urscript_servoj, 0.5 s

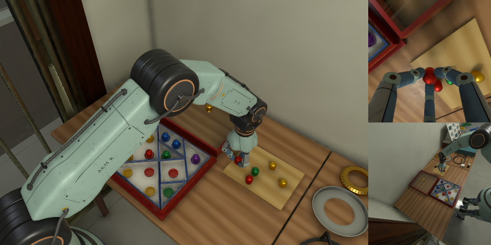R joints 13 47 82 3 44 51, 554 -130 72, 0 0 -100, 42 -91 0, 21, tips 0 -18 146, 15 9 146, -17 10 146. Torso joints 276. Base. Camera -8 -378 920, 50 44 -75, 65 -76 -1
servoj([0.2216, 0.8193, 1.4265, 0.0451, 0.7598, 0.8831])
rq_move(217)
set_thumb([0.000, -0.018, 0.146])
set_index([0.015, 0.009, 0.146])
set_middle([-0.017, 0.010, 0.146])
set_torso([0.276])
set_base([0.000, 0.000, 0.0000])

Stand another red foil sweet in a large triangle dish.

servoj([0.0694, 0.6016, 1.8772, 0.0201, 0.5245, 0.9496])
rq_move(243)
set_thumb([0.000, -0.013, 0.144])
set_index([0.008, 0.004, 0.143])
set_middle([-0.011, 0.007, 0.143])
